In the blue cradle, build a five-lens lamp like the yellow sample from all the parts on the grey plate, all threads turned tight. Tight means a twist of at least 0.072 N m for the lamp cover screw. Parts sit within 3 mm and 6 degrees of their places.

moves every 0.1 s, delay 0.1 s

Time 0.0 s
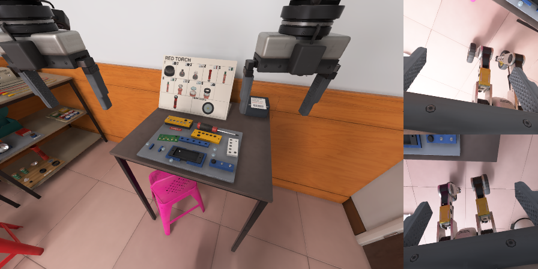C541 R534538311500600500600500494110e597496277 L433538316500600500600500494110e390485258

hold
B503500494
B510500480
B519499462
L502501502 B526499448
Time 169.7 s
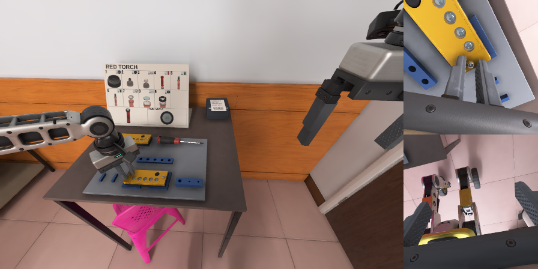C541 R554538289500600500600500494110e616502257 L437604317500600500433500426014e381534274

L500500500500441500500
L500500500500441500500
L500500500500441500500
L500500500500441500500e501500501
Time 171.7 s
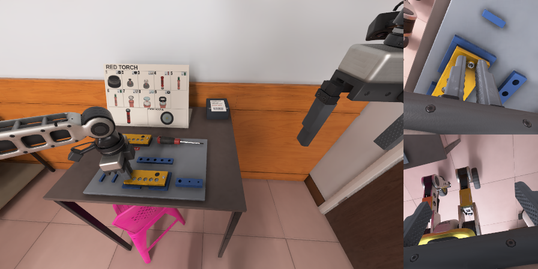C541 R554539289500600500600500494110e616503257 L437604317500600500477500597014e381538273

hold
L500500500500500500486
hold
hold
hold
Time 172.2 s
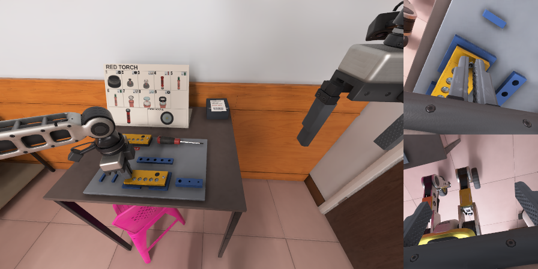C541 R554539289500600500600500494110e616503257 L437604317500600500477500597008e381538273

L500500500500503500500
L500500500500516500500
L500500500500532500500
L500500500500546500500
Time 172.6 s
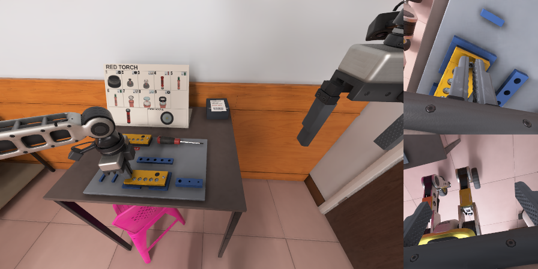C541 R554539289500600500600500494110e616503257 L437604317500600500487500599007e381538273

L500500500500555500500e500497501
L500500500500558500500
L500500500500558500500
L500500500500559500500e500496501
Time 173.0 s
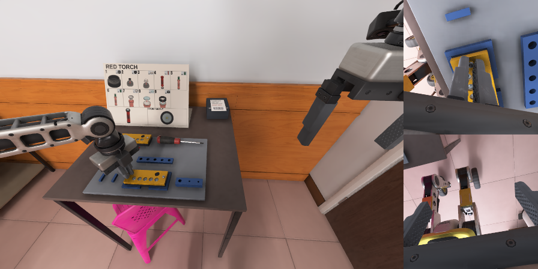C541 R554538289500600500600500494110e616502257 L437604317500600500561500579007e381537274

L500500500500559500500
L500500500500559500500
L500500500500559500500
L500500500500559500500
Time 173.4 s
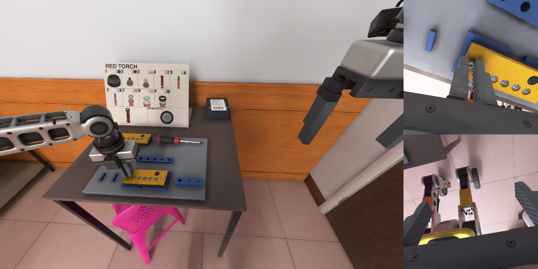C541 R554538289500600500600500494110e616502257 L437603317500600500600500502007e381535274

L500500500500559500500e500497500
L499500500500559500500
L500500500500559500500
L500500500500559500500
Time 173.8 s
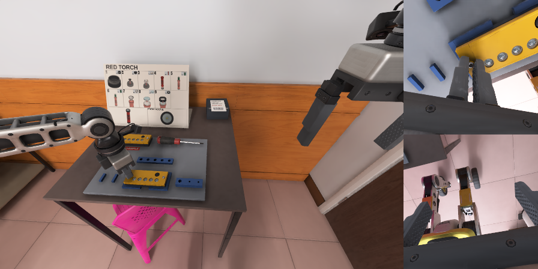C541 R554539289500600500600500494110e616503257 L437604317500600500563500423007e381536274

L500500500500559500500e500496501
L500500500500559500500
L500500500500559500500
L500500500500559500500
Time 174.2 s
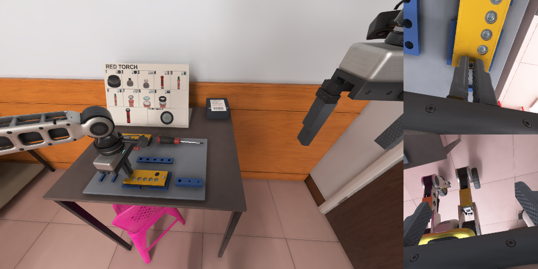C541 R554538289500600500600500494110e616502257 L437604317500600500479500402007e381534274

L500500500500559500500
L500500500500559500500e500495501
L500500500500559500500
L500500500500559500500
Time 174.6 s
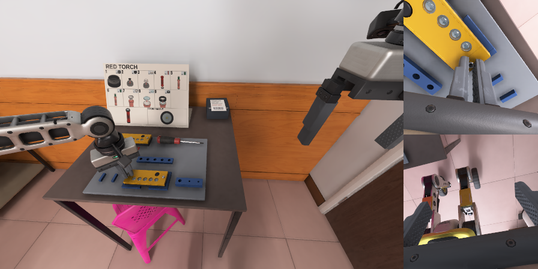C541 R554538289500600500600500494110e616502257 L437604317500600500410500455007e381534274

L500500500500557500500
L500500500500551500500
L500500500500543500510
L500500500500525500507
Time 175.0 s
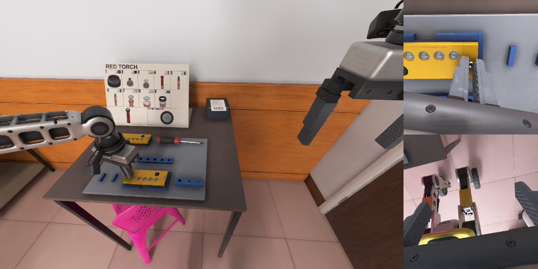C541 R554538289500600500600500494110e616502257 L437604317500600500407500537007e381534274

L500500500500506500500
L500500500500485500500e499496500
L500500500500468500500
L500499500500454500500
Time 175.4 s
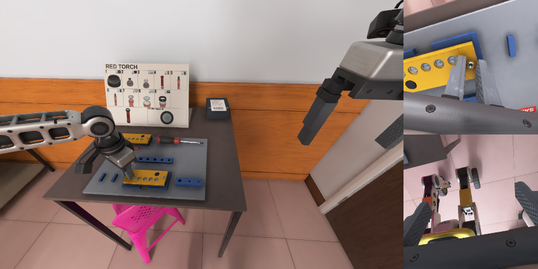C541 R554538289500600500600500494110e616502257 L437604317500600500416500554014e381533274

L500500500500445500500
L500500500500442500500
L500500500500441500500e499499499
L500500500500441500500
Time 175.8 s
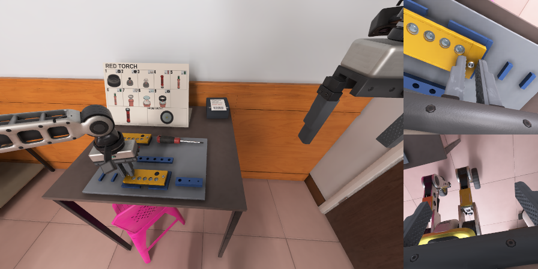C541 R554537289500600500600500494110e616502257 L437603317500600500401500484014e381533274

L500500500500441500500
L500501500500441500500
L500500500500441500500
L500500500500441500500e501499501
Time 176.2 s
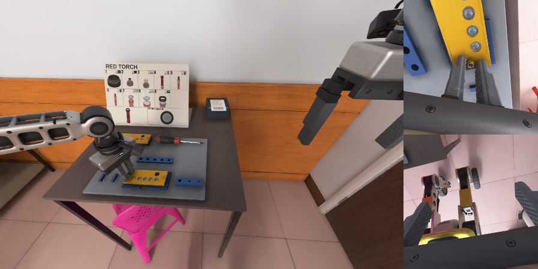C541 R554538289500600500600500494110e616502257 L437604317500600500461500408014e381535274

L500500500500441500500
L500500500500441500500
L500500500500441500500
L500500500500441500500
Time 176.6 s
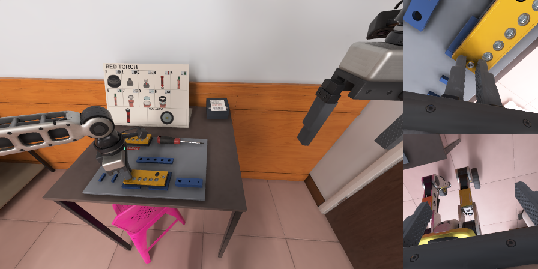C541 R554538289500600500600500494110e616502257 L437604317500600500548500412014e381535274

L500500500499441500500e500498501
L500500500499441500500
L500500500500441500500
L500500499500441500500
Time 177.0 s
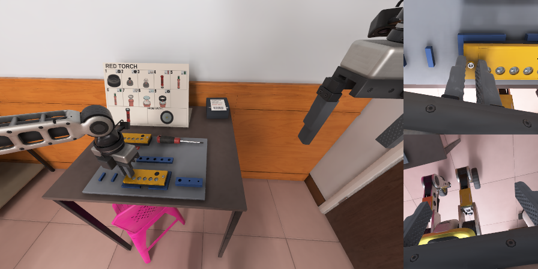C541 R554537289500600500600500494110e616502257 L437603317500600500599500483014e381535274

L500500500500441500500
L500500500500442500500
L500500500500442500500e500498500
L500500500500441500500
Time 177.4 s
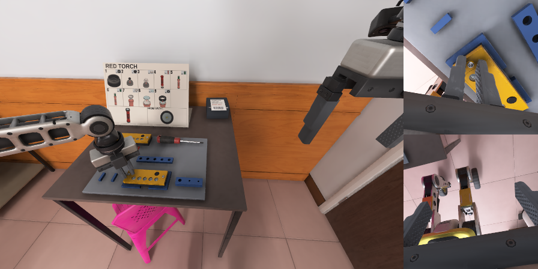C541 R554537289500600500600500494110e616502257 L437603317500600500582500558014e381536273

L500500501500442500500
L500501500500448500500
L500500500500457500500
L500500499500475500500
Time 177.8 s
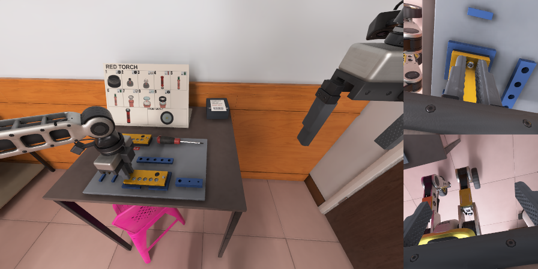C541 R554538289500600500600500494110e616502257 L437604317500600500499500600014e381537273

hold
hold
hold
L500500501500500500486
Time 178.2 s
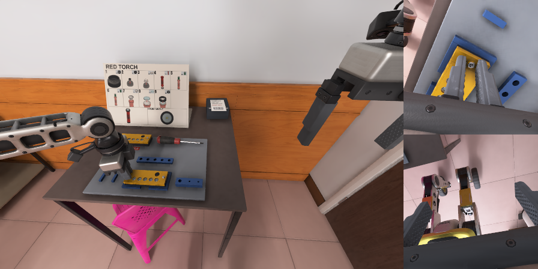C541 R554538289500600500600500494110e616502257 L437604317500600500477500597014e381538273

hold
L500500500
hold
L500500500500509500500
L500500500500524500500
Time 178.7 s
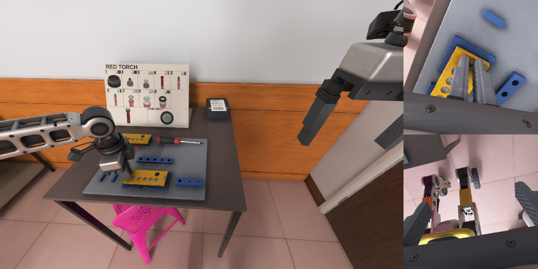C541 R554538289500600500600500494110e616502257 L437604317500600500477500597007e381538273

L500500500500539500500e500496501
L500500500500551500500
L500500500500557500500
L500500500500559500500
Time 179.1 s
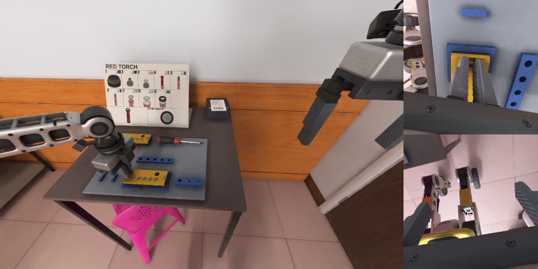C541 R554538289500600500600500494110e616502257 L437604317500600500532500595007e381537273

L500500500500559500500e501498501
L500500500500559500500
L500500500500559500500
L500500500500559500500e500497501
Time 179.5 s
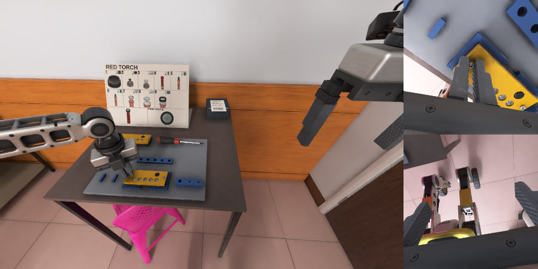C541 R554539289500600500600500494110e616503257 L437604317500600500594500534007e381537273

L500500500500559500500
L500500500500559500500
L500500500500558500500
L500500500500558500500e500495501
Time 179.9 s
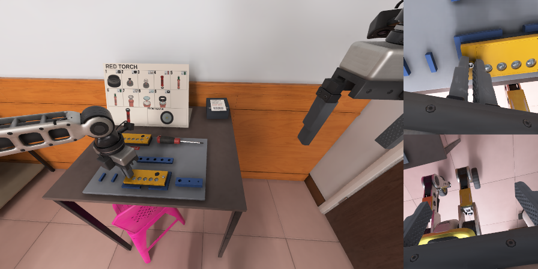C541 R554538289500600500600500494110e616502257 L437604317500600500585500448007e381536274

L500500500500559500500
L500500500501559500500
L500500500501559500500
L500500500500559500500
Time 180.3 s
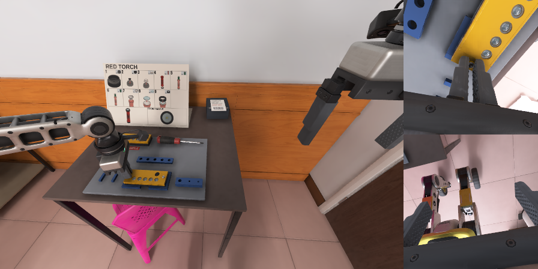C541 R554538289500600500600500494110e616502257 L437604317500600500513500401007e381535274

L500500500500559500500
L500500500500559500500e500495501
L500500500500559500500
L500500500500559500500
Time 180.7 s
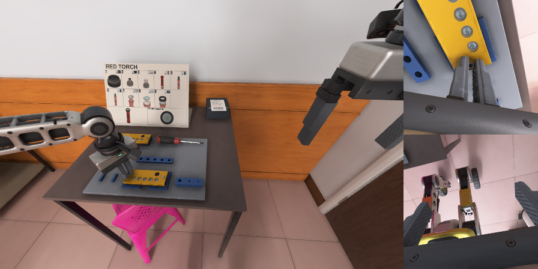C541 R554538289500600500600500494110e616502257 L437604317500600500431500428007e381534274

L500500500500559500500
L500500500500559500500
L500500500500555500500e500498500
L500500500500548500500
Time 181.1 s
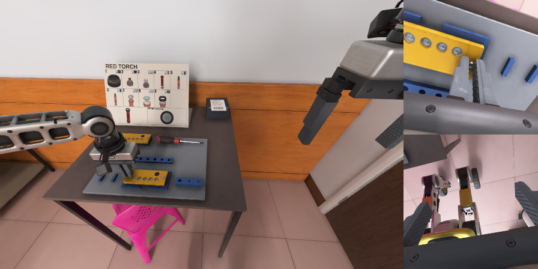C541 R554538289500600500600500494110e616502257 L437604317500600500400500510007e381534274

L500500500500534500510
L500500500500516499507
hold
hold
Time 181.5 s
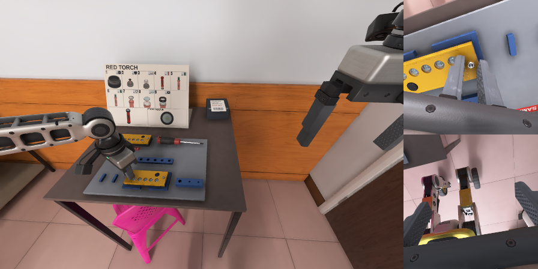C541 R554539289500600500600500494110e616503257 L437605317500600500418500557017e381534274

L500500500500491500500
L500500500500475500500
L500500500500460500500e500497501
L500500500500449501500
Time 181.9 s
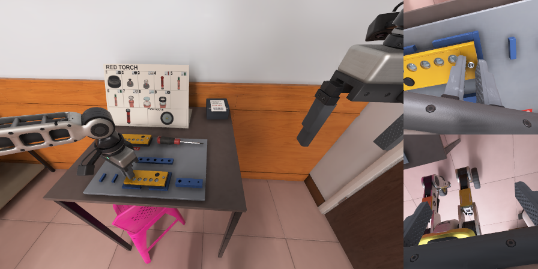C541 R554539289500600500600500494110e616503257 L437604317501600500409500542014e381534274

L500499500500444500500
L500500499500442500500
L500500500500441500500
L500500500500441500500
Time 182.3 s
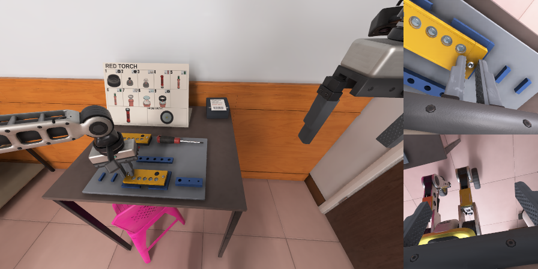C541 R554537289500600500600500494110e616502257 L437603317500600500407500462014e381533274

L500500500500441500500e500499500
L500500500500441500500
L500500501500441500500
L500501500500441500500
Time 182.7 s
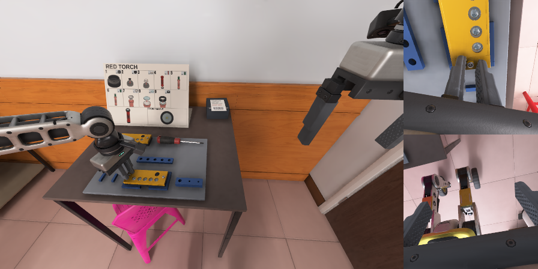C541 R554538289500600500600500494110e616502257 L437604317500600500472500404014e381534274

L500500500500441500500
L500500500500441500500e500500500
L500500500500441500500
L500500500500441500500
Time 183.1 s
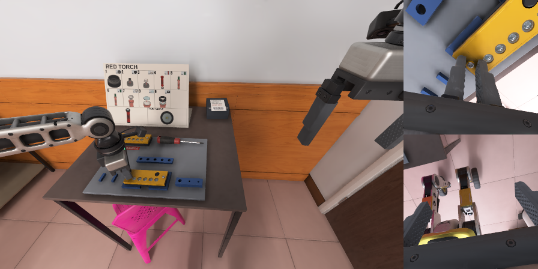C541 R554538289500600500600500494110e616502257 L437604317500600500558500418014e381536274

L500500500500441500500e500501500
L500500500500441500500
L500500500500441499500
L500500500500441499500e499499499
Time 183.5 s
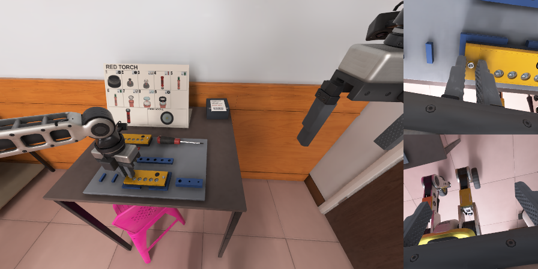C541 R554539289500600500600500494110e616503257 L437604317500600500600500494014e381536274

L500500500500441500500
L500499500500441500500
L500500500500442500500
L500500500500442500500
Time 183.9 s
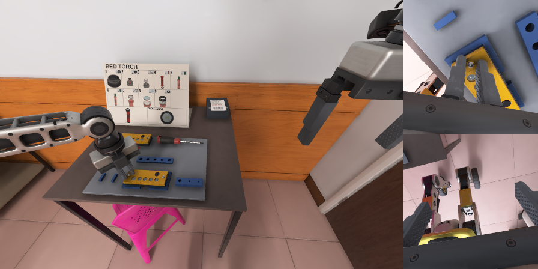C541 R554538289500600500600500494110e616502257 L437604317500600500567500575014e381536273

L500500500500445500500e500500500
L500500500500451500500
L500500500500466500500
L500501500500485500500
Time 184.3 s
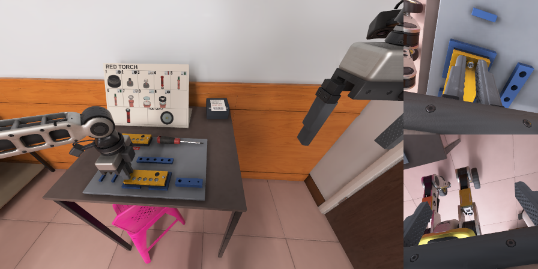C541 R554538289500600500600500494110e616502257 L437604317500600500491500600014e381537273

L500500500500496500500
hold
hold
L500500500500501500486
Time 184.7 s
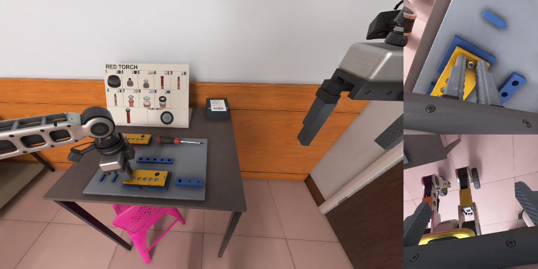C541 R554538289500600500600500494110e616502257 L437604317500600500477500597014e381538273

hold
L500500500500500500500
hold
L500500500500509500500
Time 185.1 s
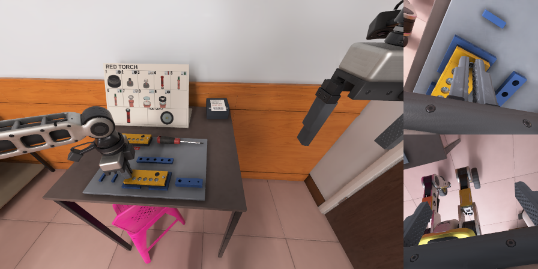C541 R554538289500600500600500494110e616502257 L437604317500600500477500597007e381538273

L500500500500524500500
L500500500500539500500
L500500500500551500500e500496501
L500500500500557500500
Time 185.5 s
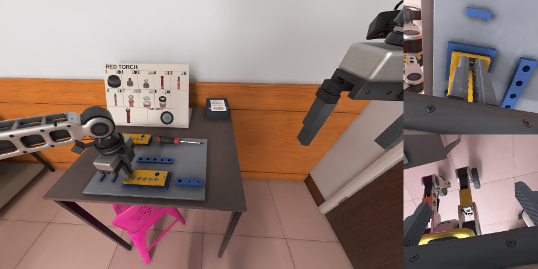C541 R554538289500600500600500494110e616502257 L437604317500600500521500598007e381538273

L500500500500558500500
L500500500500559500500
L500500500500559500500e501498501
L500500500500559500500
